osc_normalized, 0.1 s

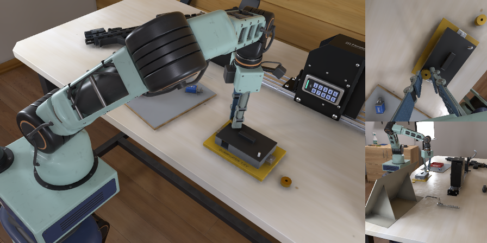R 439 -212 69, -1 1 -100, -69 -72 0, 24. Base. Camera -205 -543 697, 57 46 -68, 65 -76 4

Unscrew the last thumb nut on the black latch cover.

[0.000, 0.000, 0.000, 0.002, -0.002, 0.005, 0.48, 0.000, 0.000, 0.000]
